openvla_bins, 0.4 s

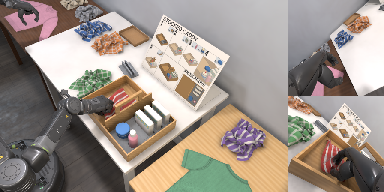R -182 69 1155, 19 52 83, 75 -62 21, 24, tips 15 28 125, 24 67 126, 6 67 125, -9 40 65, -22 40 57. L -643 -424 1420, -1 65 76, -78 48 -41, 45, tips 15 -17 124, 23 -77 125, 6 -77 125, -10 -40 66, -22 -39 59. Base. Camera 1805, 1 -65 -76

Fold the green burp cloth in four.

128 126 126 128 127 129 60 128 128 128 128 127 128 128 127 128 128 128 128 128 128 129 128 128 128 128 128 128 119 128 128 128 128 128 128 128 128 128 128 128 128 128 128 128 128 128 128
